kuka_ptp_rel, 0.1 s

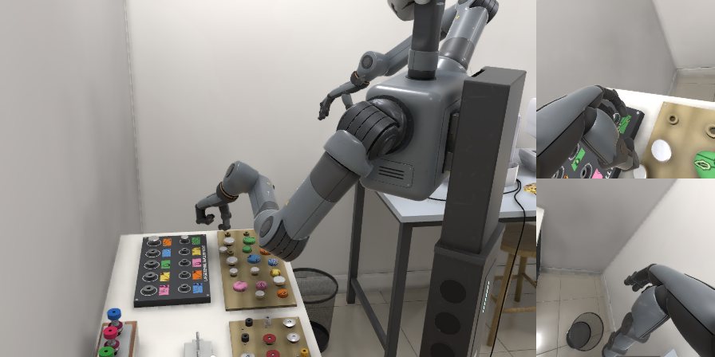R joints 18 140 -52 122 -34 14 156, 443 -414 306, 0 0 -100, 100 0 0, 96, tips 17 -13 122, 29 106 123, 6 107 125, -18 107 121. L joints 24 24 -48 92 2 -69 61, 592 80 60, 1 0 -100, -100 -8 -1, 22, tips 17 -20 108, 26 -72 109, 6 -44 75, -13 -40 67. Torso joints 690. Base. Camera -337 1243 818, 50 -78 -37, -84 -54 2

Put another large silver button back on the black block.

R: PTP_REL {A1 -0.03, A2 0.03, A3 0.06, A4 -0.01, A5 0.01, A6 0.03, A7 0.03}
L: PTP_REL {A1 -0.64, A2 -0.06, A3 -1.42, A4 0.53, A5 -1.12, A6 -0.19, A7 1.53}
